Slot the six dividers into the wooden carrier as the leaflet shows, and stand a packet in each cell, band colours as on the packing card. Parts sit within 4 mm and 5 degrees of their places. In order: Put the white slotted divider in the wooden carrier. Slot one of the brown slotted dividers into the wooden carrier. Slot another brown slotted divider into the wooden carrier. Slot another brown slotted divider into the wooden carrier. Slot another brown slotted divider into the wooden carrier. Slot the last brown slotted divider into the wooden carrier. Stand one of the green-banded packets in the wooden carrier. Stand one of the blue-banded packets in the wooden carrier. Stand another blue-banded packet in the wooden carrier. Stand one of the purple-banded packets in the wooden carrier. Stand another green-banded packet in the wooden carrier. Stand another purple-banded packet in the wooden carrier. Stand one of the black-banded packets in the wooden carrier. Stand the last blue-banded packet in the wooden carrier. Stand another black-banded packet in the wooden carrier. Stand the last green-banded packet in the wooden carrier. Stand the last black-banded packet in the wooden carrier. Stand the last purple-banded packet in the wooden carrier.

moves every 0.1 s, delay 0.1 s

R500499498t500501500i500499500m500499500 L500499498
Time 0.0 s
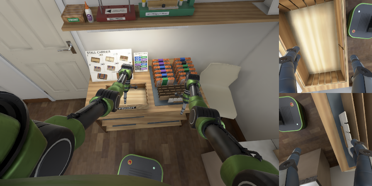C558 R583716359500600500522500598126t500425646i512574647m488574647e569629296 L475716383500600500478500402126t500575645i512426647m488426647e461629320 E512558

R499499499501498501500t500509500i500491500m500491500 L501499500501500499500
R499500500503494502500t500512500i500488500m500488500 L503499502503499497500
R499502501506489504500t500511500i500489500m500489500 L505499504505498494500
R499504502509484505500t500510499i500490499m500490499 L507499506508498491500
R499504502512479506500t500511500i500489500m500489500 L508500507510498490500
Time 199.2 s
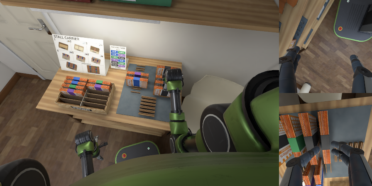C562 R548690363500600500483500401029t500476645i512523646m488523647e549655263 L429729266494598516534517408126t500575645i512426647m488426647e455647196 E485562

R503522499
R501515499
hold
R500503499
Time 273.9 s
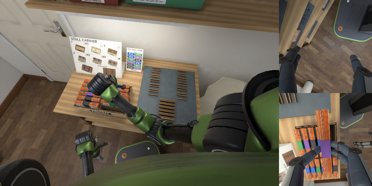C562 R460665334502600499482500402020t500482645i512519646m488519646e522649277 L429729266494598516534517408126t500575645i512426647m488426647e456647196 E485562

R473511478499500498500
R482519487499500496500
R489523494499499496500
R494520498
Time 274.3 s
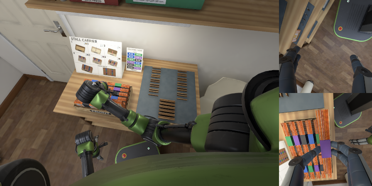C562 R451669327505600498482499402020t500482645i512519646m488519646e517648276 L429729266494598516534517408126t500575645i512426647m488426647e456647196 E485562

R498513499500500498500
hold
Rt500509497i500491497
hold
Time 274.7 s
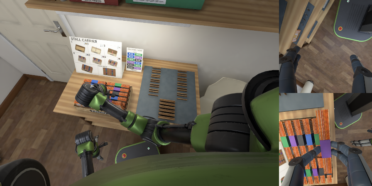C562 R450674327508600498482499402020t500482645i512519646m488519646e516648276 L429729266494598516534517408126t500575645i512426647m488426647e456647196 E485562

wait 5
R502505500499500500500
R502510501
R502514501498500500500
R500514500
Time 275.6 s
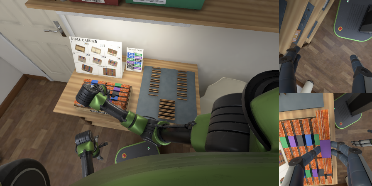C562 R450675327508600497482499402020t500482645i512519646m488519646e516648276 L429729266494598516534517408126t500575645i512426647m488426647e456647196 E485562

R498513500
R498512500
R501514499501500502500
R504516497502500504500
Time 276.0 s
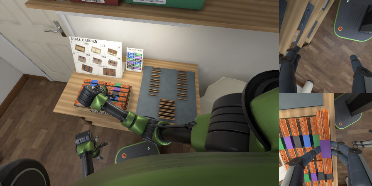C562 R450680328508600496482498402020t500482645i512519646m488519646e516648276 L429729266494598516534517408126t500575645i512426647m488426647e456647196 E485562

R507521496504500506500
R509525494505499506500
R507527495505500504500
R504528495504500502500
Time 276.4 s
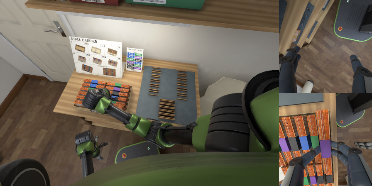C562 R451686327503600499483500402020t500482645i512519646m488519646e522650273 L429729266494598516534517408126t500575645i512426647m488426647e456647196 E485562

R502525496503500501500
R500521497
R501514498
hold
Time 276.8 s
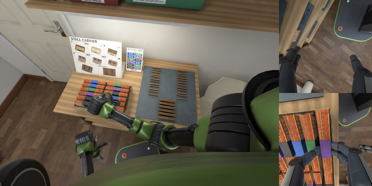C562 R451694326501600503483503402020t500482645i512519646m488519646e525651271 L429729266494598516534517408126t500575645i512426647m488426647e456647196 E485562

hold
hold
Rt500506499i500493498m500493498
R501499500t500502499i500498499m500498499
Rt500499500i500501500m500501500
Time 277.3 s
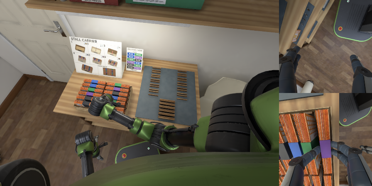C562 R451696326501600503483504402020t500482645i512519646m488519646e525652271 L429729266494598516534517408126t500575645i512426647m488426647e456647196 E485562

R501497500t500498500i500502500m500502500
R501493499t500497500i500504500m500504500
R501486499i500503500m500503500
R501475499i500501500m500502500
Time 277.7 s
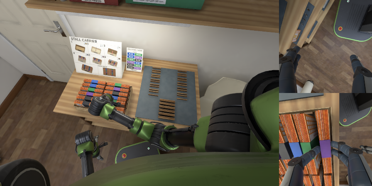C562 R452696326501600503483503402025t500479645i512521646m488521646e525652271 L429729266494598516534517408126t500575645i512426647m488426647e456647196 E485562

R503465499
R513459499500501500500t500499500
R527459498499502500500
R544469497499503500500t500499500i500501500
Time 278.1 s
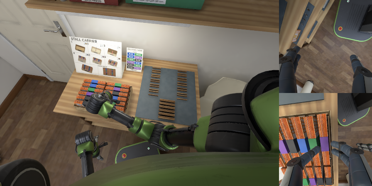C562 R452688326501600503483504402028t500478645i512522646m488523646e525651271 L429729266494598516534517408126t500575645i512426647m488426647e456647196 E485562

R558480496499504500500t500499500
R568489495499505500500
R573494495499505500500
R575496495499505500500
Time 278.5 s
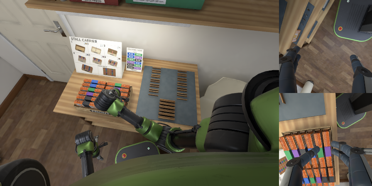C562 R468678325500600502479503402029t500476645i512523646m488523646e535654268 L429729266494598516534517408126t500575645i512426647m488426647e456647196 E485562

R574496495499505500500
R570496494499505500500
R563497495499505500500
R551497496499504500500
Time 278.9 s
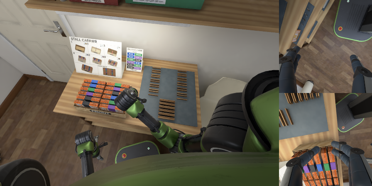C562 R491677324500600501473501404030t500476645i512523646m488523646e550655259 L429729266494598516534517408126t500575645i512426647m488426647e456647196 E485562

R539498497
R524498498
R512499498500501499500
hold
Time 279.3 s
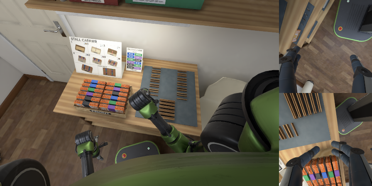C562 R505677323499600500470500405030t500476645i512523646m488523646e558654251 L429729266494598516534517408126t500575645i512426647m488426647e455647196 E485562

hold
hold
R500500500
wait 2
R499500501
hold
